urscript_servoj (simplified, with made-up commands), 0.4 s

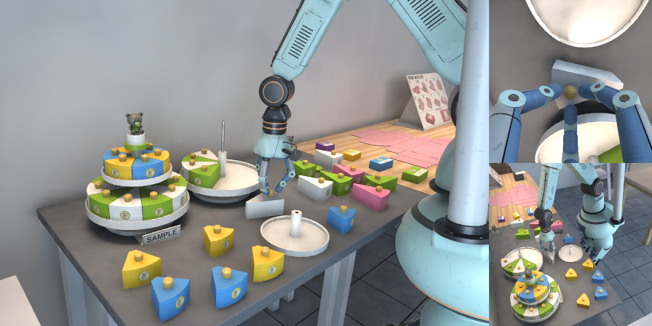R joints -22 28 121 -7 24 -21, 362 160 70, -1 0 -100, 65 76 0, 24, tips 0 -21 146, 17 10 145, -17 10 146. Torso joints 273. Base. Camera -232 819 455, 68 -65 -34, -67 -74 5
servoj([-0.3893, 0.4856, 2.1101, -0.1171, 0.4258, -0.3693])
rq_move(211)
set_thumb([0.000, -0.021, 0.146])
set_index([0.017, 0.010, 0.145])
set_middle([-0.017, 0.010, 0.146])
set_torso([0.273])
set_base([0.000, 0.000, 0.0000])

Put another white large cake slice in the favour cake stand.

servoj([-0.3878, 0.5069, 2.1095, -0.1219, 0.4043, -0.3656])
rq_move(236)
set_thumb([0.000, -0.015, 0.146])
set_index([0.013, 0.008, 0.146])
set_middle([-0.013, 0.007, 0.146])
